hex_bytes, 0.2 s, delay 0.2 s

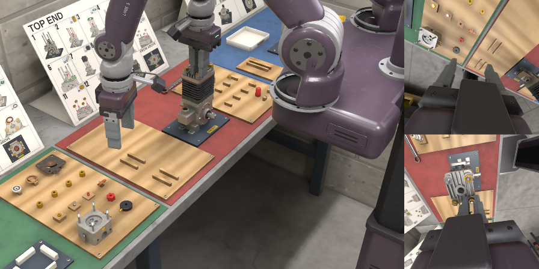R 5 711 1237, 0 100 0, 84 0 -54, 14. L -166 737 998, 0 100 0, 26 0 97, 68. Base. Camera 1771, 1 59 80, 100 -2 0

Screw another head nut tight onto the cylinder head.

8008008007FE8047F4B1C800800800800800800471800800800
